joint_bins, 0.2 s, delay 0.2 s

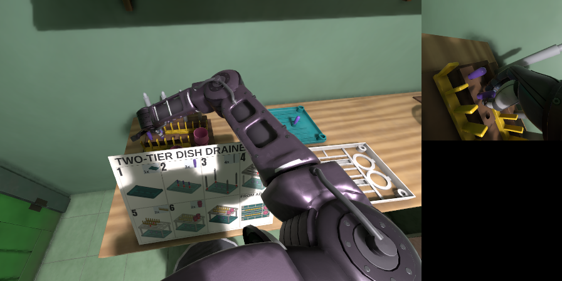R joints 91 11 -120 74 -125 56 -105, 618 -27 56, 2 -21 -98, 100 10 0, 12, tips 13 24 105, 20 49 105, 6 47 106, -8 34 55, -18 32 50. Torso joints 710. Base. Camera 120 -34 565, 56 -27 -78, -43 -90 0

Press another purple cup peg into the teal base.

131 129 129 131 130 130 127 0 128 130 128 128 127 128 128 128 128 128 128 127 128 128 127 128 128 128 128
